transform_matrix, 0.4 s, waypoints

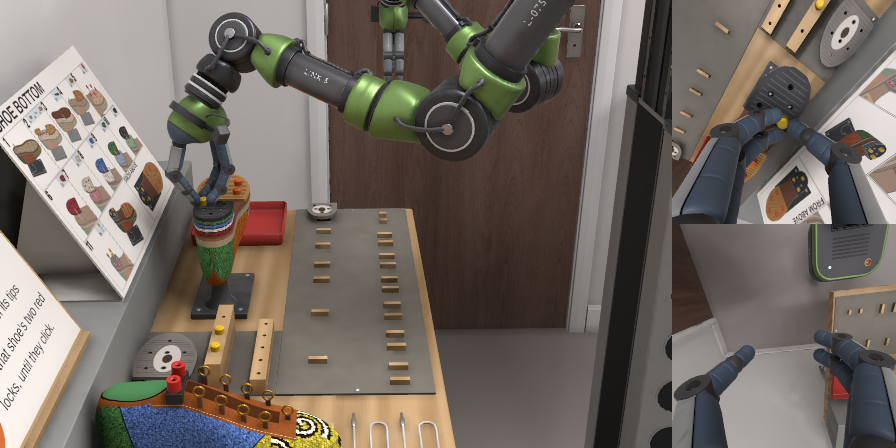R 305 -491 242, 0 0 -100, 3 100 0, 65, tips 0 -41 145, 12 41 147, -12 40 147. L 631 51 196, 2 1 -100, 87 49 3, 4, tips 0 12 146, 12 -10 147, -12 -7 147. Base. Camera 424 1307 710, 0 -91 -41, -100 0 -1
right matrix: -1.000 0.027 0.001 0.305 0.027 1.000 0.004 -0.491 -0.001 0.004 -1.000 0.242; gripper: 0.065; thumb: 0.000 -0.041 0.145; index: 0.012 0.041 0.147; middle: -0.012 0.040 0.147
left matrix: -0.495 0.869 0.024 0.631 0.869 0.495 0.011 0.051 -0.002 0.026 -1.000 0.196; gripper: 0.004; thumb: 0.000 0.012 0.146; index: 0.012 -0.010 0.147; middle: -0.012 -0.007 0.147
base: 0.000 0.000 0.000

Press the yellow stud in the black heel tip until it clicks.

right matrix: -1.000 0.027 0.000 0.306 0.027 1.000 0.004 -0.491 0.000 0.004 -1.000 0.243; index: 0.012 0.040 0.147; middle: -0.012 0.041 0.147
left matrix: -0.495 0.869 0.025 0.633 0.869 0.495 0.010 0.051 -0.003 0.027 -1.000 0.199; gripper: 0.000; thumb: 0.000 0.005 0.144; index: 0.012 -0.005 0.145; middle: -0.012 -0.004 0.146
